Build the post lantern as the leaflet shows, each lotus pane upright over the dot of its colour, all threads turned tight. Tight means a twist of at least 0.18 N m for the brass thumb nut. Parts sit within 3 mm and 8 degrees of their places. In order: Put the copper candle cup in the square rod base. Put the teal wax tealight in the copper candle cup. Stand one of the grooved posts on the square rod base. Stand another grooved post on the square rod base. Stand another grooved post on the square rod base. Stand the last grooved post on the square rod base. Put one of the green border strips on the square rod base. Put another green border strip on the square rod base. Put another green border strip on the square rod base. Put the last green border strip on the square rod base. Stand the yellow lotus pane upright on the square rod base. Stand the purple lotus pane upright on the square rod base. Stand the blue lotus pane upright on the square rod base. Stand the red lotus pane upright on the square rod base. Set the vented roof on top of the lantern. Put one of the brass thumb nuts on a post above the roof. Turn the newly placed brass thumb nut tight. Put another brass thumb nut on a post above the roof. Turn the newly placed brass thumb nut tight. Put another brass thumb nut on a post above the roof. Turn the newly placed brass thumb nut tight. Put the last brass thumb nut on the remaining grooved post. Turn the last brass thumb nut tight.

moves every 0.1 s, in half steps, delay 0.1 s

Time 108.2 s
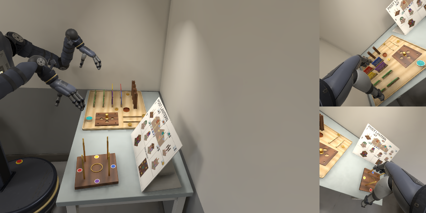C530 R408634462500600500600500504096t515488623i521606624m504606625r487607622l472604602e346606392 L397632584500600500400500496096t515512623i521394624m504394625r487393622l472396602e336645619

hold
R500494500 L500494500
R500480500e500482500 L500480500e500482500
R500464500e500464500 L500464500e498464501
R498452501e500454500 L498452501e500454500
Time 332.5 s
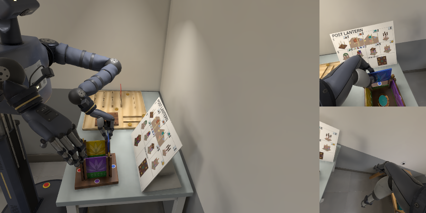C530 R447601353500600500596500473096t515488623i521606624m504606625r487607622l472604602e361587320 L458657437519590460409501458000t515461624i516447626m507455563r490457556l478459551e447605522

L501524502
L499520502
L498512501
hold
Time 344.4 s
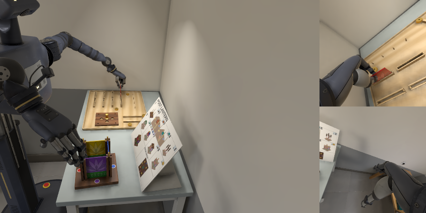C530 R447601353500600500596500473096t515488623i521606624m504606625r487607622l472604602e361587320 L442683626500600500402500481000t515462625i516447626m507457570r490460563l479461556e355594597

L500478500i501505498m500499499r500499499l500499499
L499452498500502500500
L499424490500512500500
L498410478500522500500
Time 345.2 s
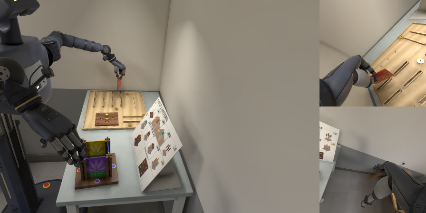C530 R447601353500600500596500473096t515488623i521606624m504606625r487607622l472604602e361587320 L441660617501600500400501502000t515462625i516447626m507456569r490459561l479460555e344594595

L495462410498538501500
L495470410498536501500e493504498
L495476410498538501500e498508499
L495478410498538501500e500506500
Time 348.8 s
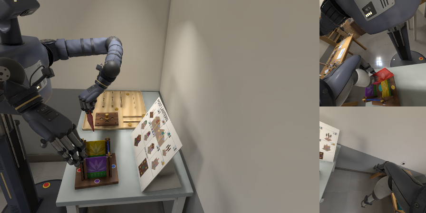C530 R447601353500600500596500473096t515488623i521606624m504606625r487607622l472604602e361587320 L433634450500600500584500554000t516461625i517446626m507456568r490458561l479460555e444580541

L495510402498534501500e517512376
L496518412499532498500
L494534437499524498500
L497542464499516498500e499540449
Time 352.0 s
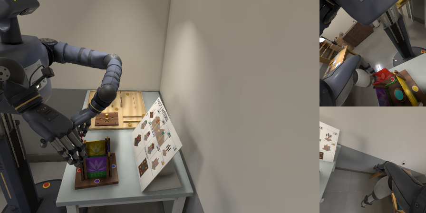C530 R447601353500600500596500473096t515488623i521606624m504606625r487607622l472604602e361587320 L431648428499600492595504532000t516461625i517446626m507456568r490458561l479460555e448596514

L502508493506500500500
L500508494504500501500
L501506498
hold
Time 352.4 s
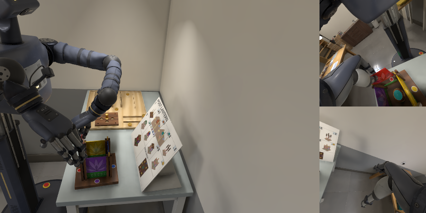C530 R447601353500600500596500473096t515488623i521606624m504606625r487607622l472604602e361587320 L432651427497600497595504532000t516461625i517446626m507456568r490458561l479460555e448597510

hold
hold
L500520500
L500542500502500499500e498516494
L498556501e497522497
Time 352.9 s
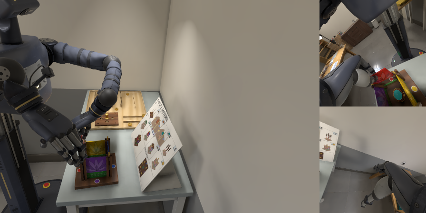C530 R447601353500600500596500473096t515488623i521606624m504606625r487607622l472604602e361587320 L432652427497600497595504532000t516461625i517446626m507456568r490458560l479460555e448598510

L500558500e496528493
L500554500e495530495
L501548502e495526497
L501536502
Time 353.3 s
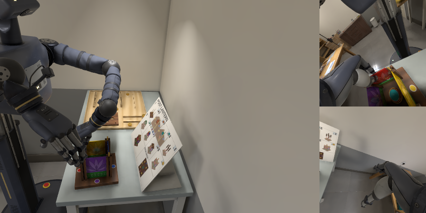C530 R447601353500600500596500473096t515488623i521606624m504606625r487607622l472604602e361587320 L432663427497600498595504532000t516461625i517446626m507456568r490458561l479460555e447603509

L498524501t500497499i500504499
Lt500499500i500501500
L500502500t500501500i500499500
Lt500502500i500498500
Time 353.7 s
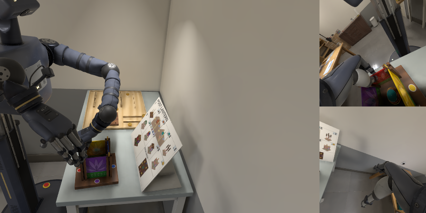C530 R447601353500600500596500473096t515488623i521606624m504606625r487607622l472604602e361587320 L431670427497600498595504532000t516462625i517446626m507456568r490458560l479460555e446607508

Lt500503500i500497500
Lt501505500i500495500
Lt500506500i499493500m500500503r500500502l500500502
Li499494499m500501505
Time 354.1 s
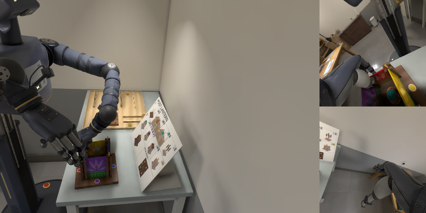C530 R447601353500600500596500473096t515488623i521606624m504606625r487607622l472604602e361587320 L432670427497600498595503532001t516465625i517443626m507456568r490458560l479460555e446607508

Li499497499m500500502
Lt499500500m500500502r500500502l500500502
Lm500500502r500500502
Lr500500502
hold
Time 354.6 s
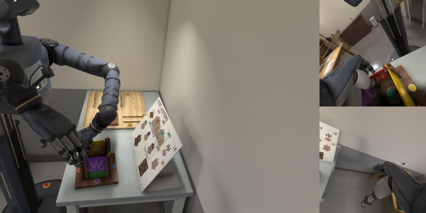C530 R447601353500600500596500473096t515488623i521606624m504606625r487607622l472604602e361587320 L432670427497600498595503532007t515469625i516438625m507456573r490459564l478460558e446607508

Lr500501501l500501501
hold
L501496502r500501501l501501501
L500482500
L500468500
L500456500
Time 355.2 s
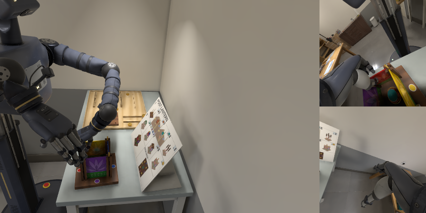C530 R447601353500600500596500473096t515488623i521606624m504606625r487607622l472604602e361587320 L432669427497600497595503532007t515469625i516438625m507457574r490460566l479461559e446606508

L498454501e505470505
L500462500
L500476500
L500488500
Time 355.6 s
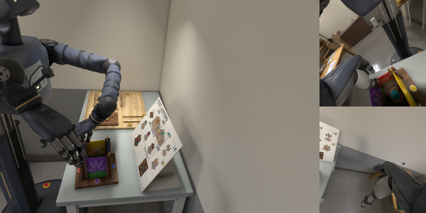C530 R447601353500600500596500473096t515488623i521606624m504606625r487607622l472604602e361587320 L432660427498600497595503532007t515469625i516438625m507457574r490460566l479461559e447601509

hold
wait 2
Lt500505501i500493502m499500505
Lt500518502i499479503m498495523
Lt500532501i505467501m497472544
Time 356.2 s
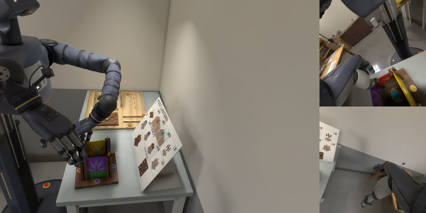C530 R447601353500600500596500473096t515488623i521606624m504606625r487607622l472604602e361587320 L432658427497600498595503532008t515469625i516436626m506457575r490460566l479461559e448600509

Lt500536498i505469498m500448544
Lt500527496i504477496m501448527
Li505488497m501463508
Lm501482500
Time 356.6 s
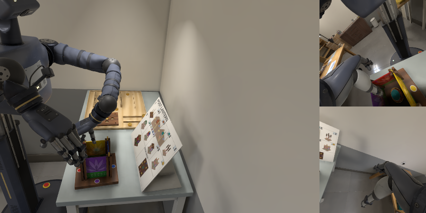C530 R447601353500600500596500473096t515488623i521606624m504606625r487607622l472604602e361587320 L432658427497600498595503532086t515506625i520399626m505411625r490460566l479461559e448600509

hold
L499498504t501497501i500504501m500504500
L500490523500498500500t501489501i500512501m500512500
L501484545499494498500i500512501m500512500
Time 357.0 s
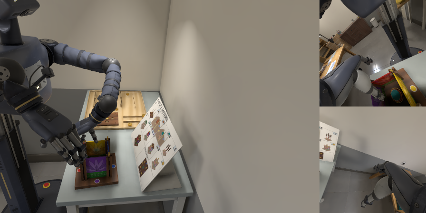C530 R447601353500600500596500473096t515488623i521606624m504606625r487607622l472604602e361587320 L432658427497600498595503532096t514512623i524394624m506394625r490460566l479461559e448600509

L503488574499490498500t500488500i500511500m500512500e501486582
L503496598500486500500t499489500i500511500m500512500e493488609
L502502611501484502500t499487500i500511500m500512500e484490620
L502504611502484499500t500487500i500510500m500512500
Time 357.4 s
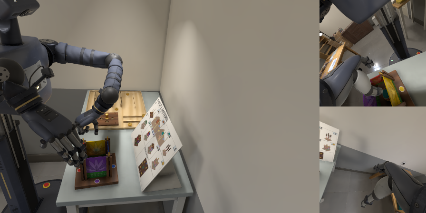C530 R447601353500600500596500473096t515488623i521606624m504606625r487607622l472604602e361587320 L432656439499600497593502537074t515498624i524409626m506409625r490460566l479461559e447597526

L502508611502484499500t500489500i500511500m500512500
L501508609502484501500t500490500i500506500m500505500
L501510609502482501500t500498500i500506500m500505500e447494607
L501510609502482499500t500498500e439490600
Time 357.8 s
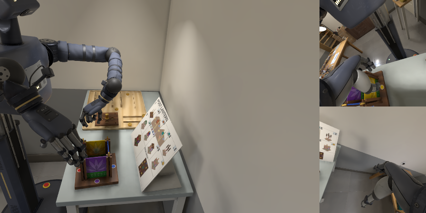C530 R447601353500600500596500473096t515488623i521606624m504606625r487607622l472604602e361587320 L432657466499600498587502550043t515482624i524424626m506426625r490460566l479461559e440597552

L501510609502482499500e430490599
L501510609502482499500t500496499i500503499m500502499r500500498l500500498e424494590
L503510609502482499500t500499500i500502500r500500501l501500500e420494581
L501512609502482501500t500499500i500501500m501500500r500500501l500500501
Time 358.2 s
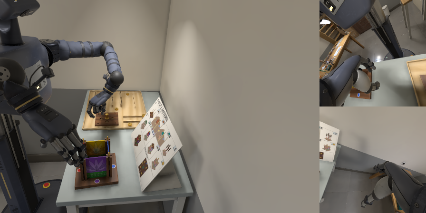C530 R447601353500600500596500473096t515488623i521606624m504606625r487607622l472604602e361588320 L433660490500600498579501562037t515480624i524428626m506428625r490460565l479461559e424595573

L501516609502482501500i500499500
L503520607502482499500
L503526607502482499500
L502534605502482501500e432494532
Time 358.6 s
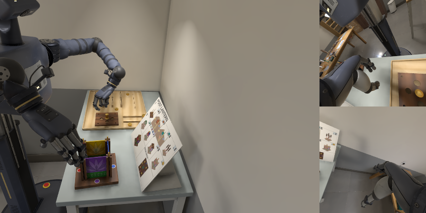C530 R447601353500600500596500473096t515488623i521606624m504606625r487607622l472604602e361587320 L433663514500600499569501572036t515479624i524428625m507428625r490460566l478461560e405595588

L502546597502484501500
L503558584502486499500
L501568562502488499500
L502566539502490499500
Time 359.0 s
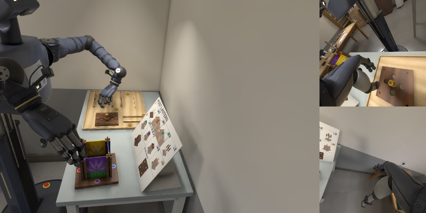C530 R447601353500600500596500473096t515488623i521606624m504606625r487607622l472604602e361587320 L433673535500600499560501580037t515479624i524428625m507428625r490460566l478461560e392595593

L501552520502492499500
L500536508
L500518500
hold
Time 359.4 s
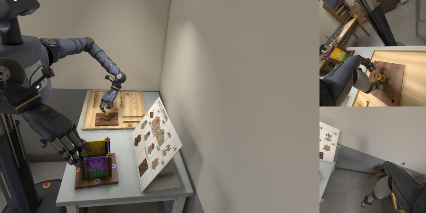C530 R447601353500600500596500473096t515488623i521606624m504606625r487607622l472604602e361587320 L434685541500600500555500583037t515479624i524428625m507428625r490460566l478461560e392598593

hold
L500498500
hold
hold
L498516501500498500500
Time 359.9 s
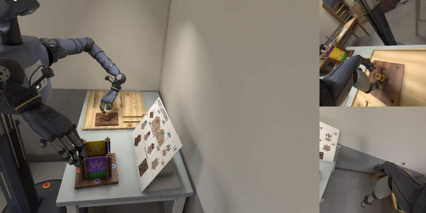C530 R447601353500600500596500473096t515488623i521606624m504606625r487607622l472604602e361587320 L434685541500600500555500583037t515479624i524428625m507428625r490460566l478461560e392598593

L498532501
L498538499
L498534501t500496500i500503500m500503500
L500530500i500501500m500502500r500500499l501500499
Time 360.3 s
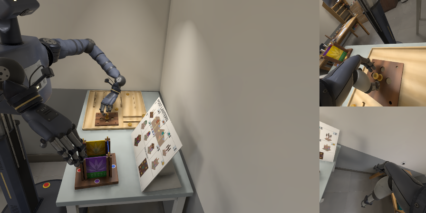C530 R447601353500600500596500473096t515488623i521606624m504606625r487607622l472604602e361587320 L433691540500600500555500584037t515479624i524428625m507428625r490460566l478461560e394600592

L500524500t500497500i500502500r500500499l501500500
Lt500497500i500501500m500502500l500500499
L500504500t500499500m500501500r500500501l500500501
L500500500t500501500
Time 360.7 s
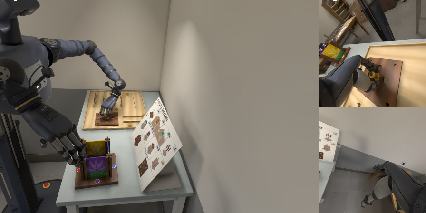C530 R447601353500600500596500473096t515488623i521606624m504606625r487607622l472604602e361587320 L433696540500600500555500584030t515475624i524430625m507430625r490460566l479461559e395602591

Lt500496500i500504500m500505500
hold
Lt500495500i500504500m500505500r500500499l500500499
Lt500496500i500504500m500505500
